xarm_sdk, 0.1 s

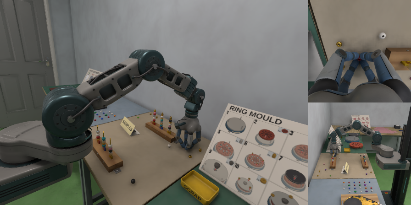R 646 -198 18, 0 0 -100, 71 71 0, 11, tips 0 -16 157, 14 0 157, 0 14 157, -16 0 157. Base. Camera 80 -560 442, 64 71 -31, 76 -65 7
arm.set_servo_cartesian([645.7, -198.0, 17.9, -179.8, 0.1, 135.1])
arm.set_gripper_position(57)
arm.move_thumb(0.0, -16.0, 156.7)
arm.move_index(13.8, 0.0, 157.0)
arm.move_middle(0.0, 13.8, 157.4)
arm.move_ring(-16.2, 0.0, 157.1)
base.move(0.0, 0.0, 0.0)

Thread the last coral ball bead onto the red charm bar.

arm.set_servo_cartesian([645.0, -197.4, 30.9, -179.8, 0.1, 135.1])
arm.set_gripper_position(0)
arm.move_thumb(0.0, -12.7, 155.4)
arm.move_index(8.4, 0.0, 154.3)
arm.move_middle(0.0, 7.7, 154.4)
arm.move_ring(-11.2, 0.0, 154.6)
